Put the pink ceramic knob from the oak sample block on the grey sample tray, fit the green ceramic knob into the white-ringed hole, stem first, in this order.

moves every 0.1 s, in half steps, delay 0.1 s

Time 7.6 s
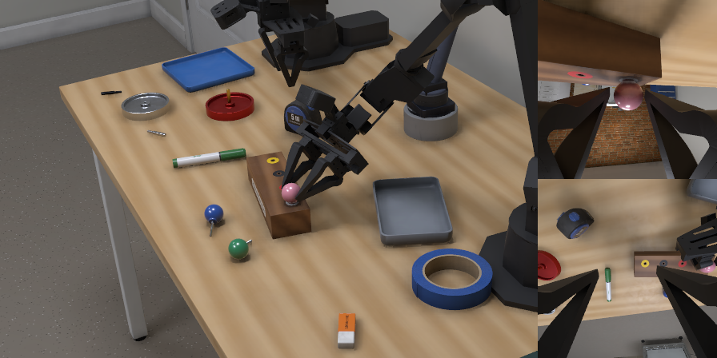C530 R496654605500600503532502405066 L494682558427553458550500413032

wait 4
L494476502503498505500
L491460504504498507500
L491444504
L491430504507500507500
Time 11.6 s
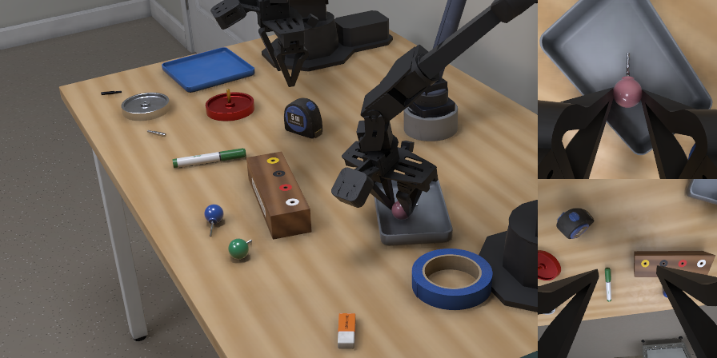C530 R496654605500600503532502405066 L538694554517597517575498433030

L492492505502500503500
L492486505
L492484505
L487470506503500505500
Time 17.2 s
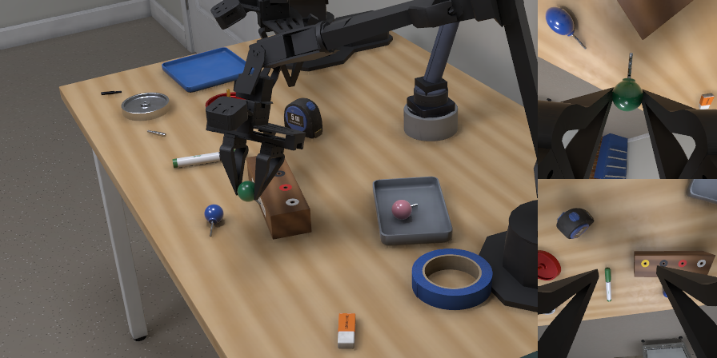C530 R496654605500600503532502405066 L479670543469587463584507446030

L545446547455544551500
L546460549458548549500
L545474550462550544500
L540496546468546535500
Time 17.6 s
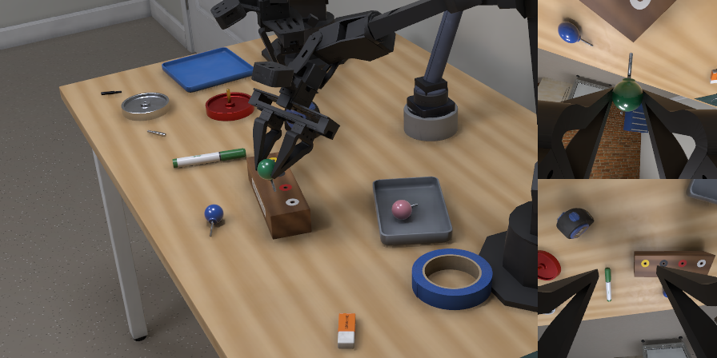C530 R496654605500600503532502405066 L487666550441566453568509427030

L532514539474540526500
L520516527
L510516519490516511500
hold
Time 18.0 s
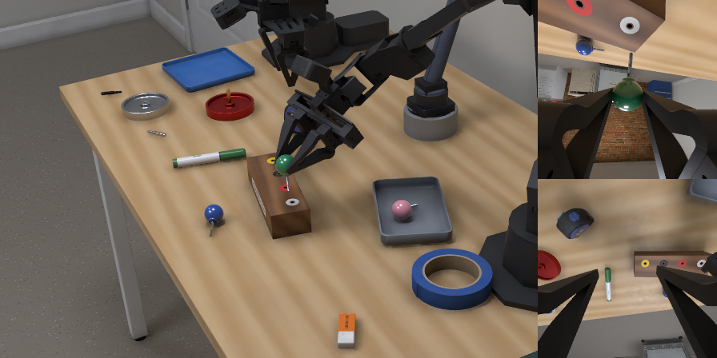C530 R496654605500600503532502405066 L492668555425552458552507415030

hold
hold
hold
L501498509502502503500
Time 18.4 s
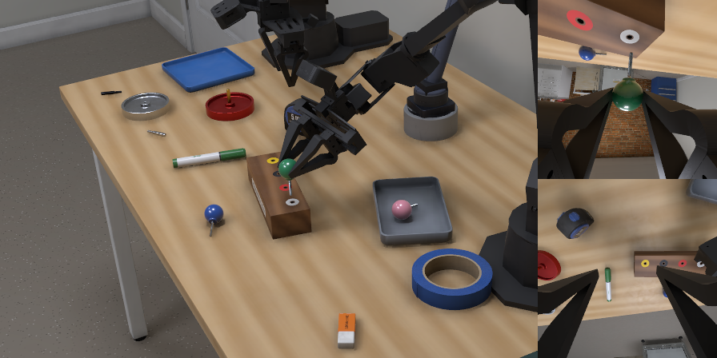C530 R496654605500600503532502405066 L492670556424550459550505413030

L500502512505502504500
L500506512506502506500
L499506510
L500502507
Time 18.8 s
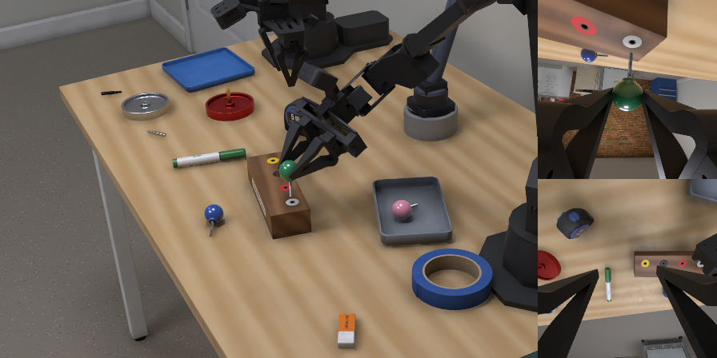C530 R496654605500600503532502405066 L493672557423550460550508414030

hold
hold
hold
L501500504
L501504504
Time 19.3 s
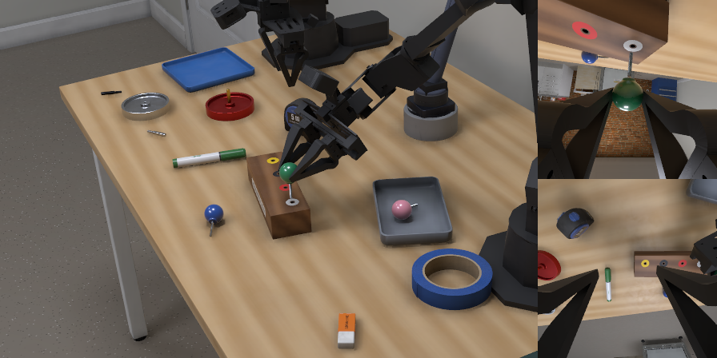C530 R496654605500600503532502405066 L493672557423550460550508414030

L501508504
L501508504
L501508504
L502508506
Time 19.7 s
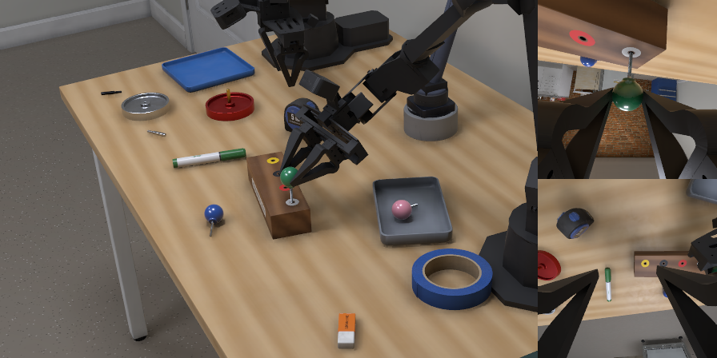C530 R496654605500600502532502405066 L493675557423550460550508414030

L501506504
hold
hold
hold
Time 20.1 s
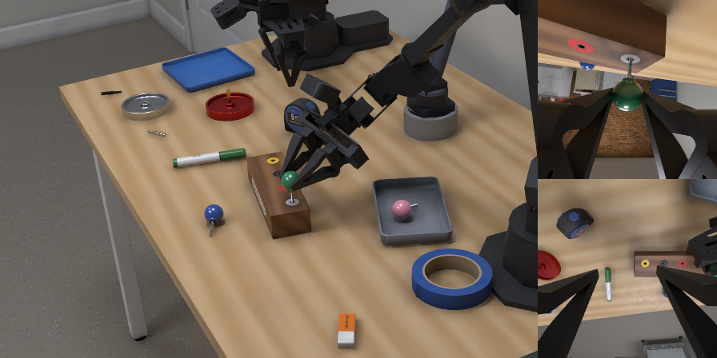C530 R496654605500600502532502405066 L493676557423550460550508414030

L500502507
L500510507
L500520507
L500526507
L502526506
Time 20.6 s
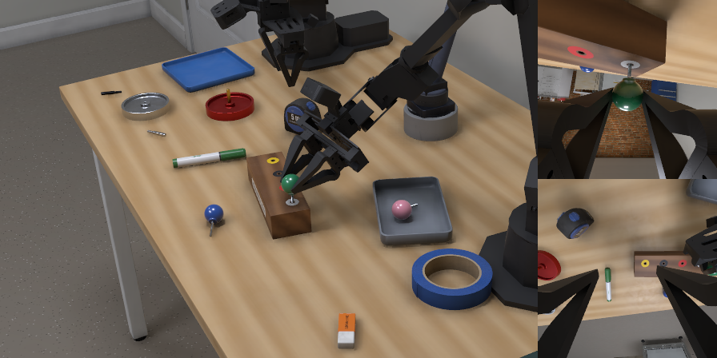C530 R496654605500600502532502405066 L493678557423550460550508414030

L502522506
L502514506
hold
hold
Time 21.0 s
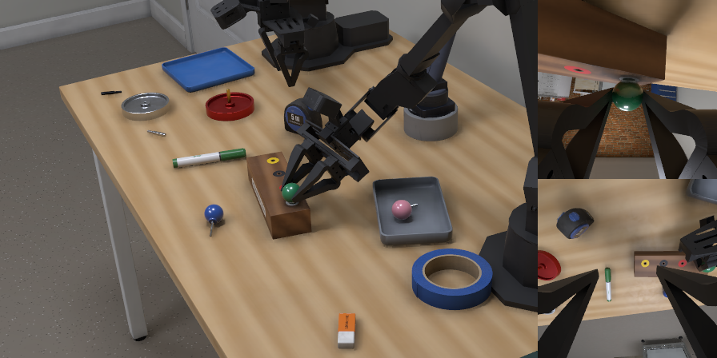C530 R496654605500600502532502405066 L493682557422549460550509414030

L499494506503500501526
L496482505504500502500
L493476504503500505500
L493472504
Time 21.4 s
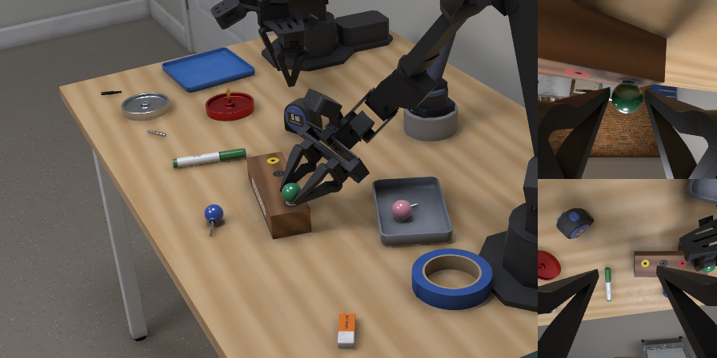C530 R496654605500600502532502405066 L493682557423549460550508414048

L495458511504500507500
L498438516505500508500
L506414520
L510394522507502507500
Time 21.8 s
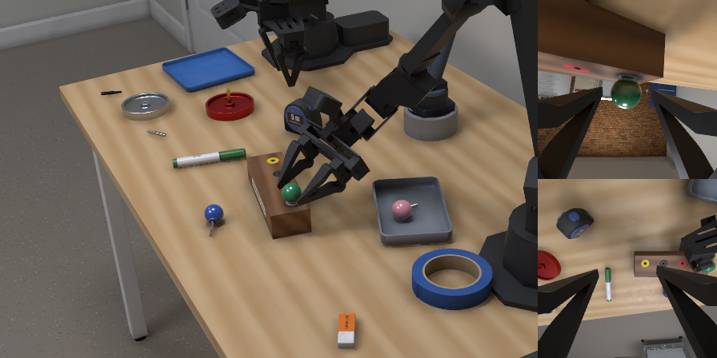C530 R496654605500600502532502405066 L493679557423548459550508414056

L511382521
L510380515
L508394512
L507414510
